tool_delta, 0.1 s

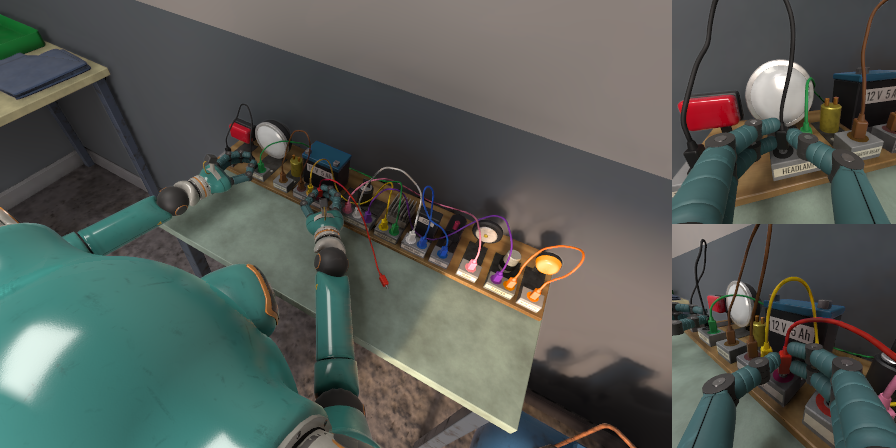R -11 665 652, -13 9 99, 98 -11 14, 7, tips 0 -11 144, 12 11 146, -12 13 146. L -211 665 766, 67 6 74, 73 11 -67, 6, tips 0 10 144, 12 -12 146, -12 -14 146. Base. Camera 729, 4 77 64, 100 -5 0

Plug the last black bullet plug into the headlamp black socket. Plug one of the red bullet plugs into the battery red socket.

R488499502500497500493t500518491i500486494m500484493 L488500501500497500494t500482491i500515494m500517493 B500500500
